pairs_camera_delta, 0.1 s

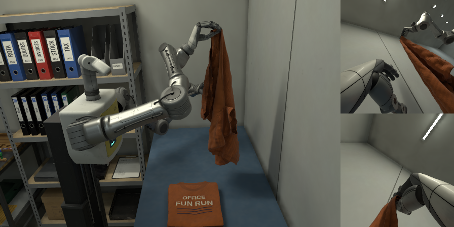R 217 -388 1281, 99 -15 -3, -15 -91 -40, 0, tips 17 41 135, 25 54 136, 6 53 136, -11 52 132. L 258 -117 1706, 54 59 -60, -13 76 63, 75, tips 11 -5 134, 25 -97 136, 6 -97 135, -11 -97 131. Base. Camera 1077, -7 -92 -40

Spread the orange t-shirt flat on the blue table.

R: position x=+0 y=+0 z=+0 thumb thumb_x=+6 thumb_y=+43 thumb_z=-23 index index_x=-7 index_y=-24 index_z=-12 middle middle_x=-1 middle_y=-13 middle_z=-8 | L: position x=+0 y=+0 z=+0 grip=+1 thumb thumb_x=+0 thumb_y=+0 thumb_z=+0 middle middle_x=+0 middle_y=-1 middle_z=+0 ring ring_x=+0 ring_y=+0 ring_z=+0
